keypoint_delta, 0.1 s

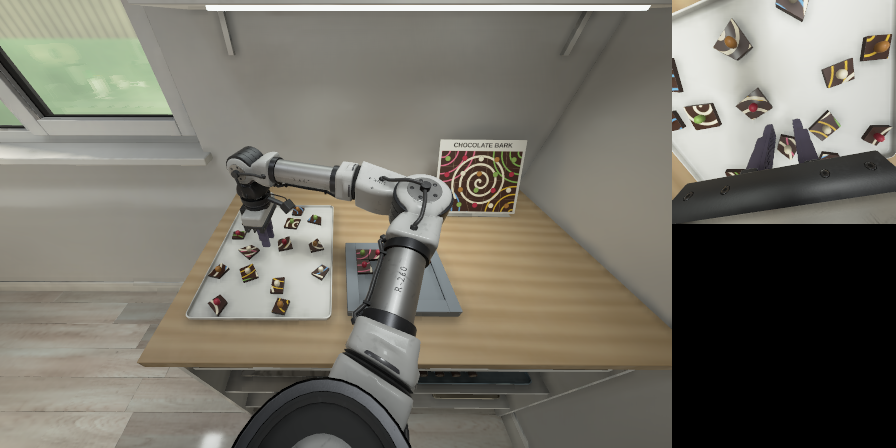R -192 454 443, 0 100 -1, -9 -1 -100, 25. Base. Head -8 42. Camera 534, 0 67 74, 100 0 0

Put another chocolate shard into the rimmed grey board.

R450512509488500502510500503 B500500500
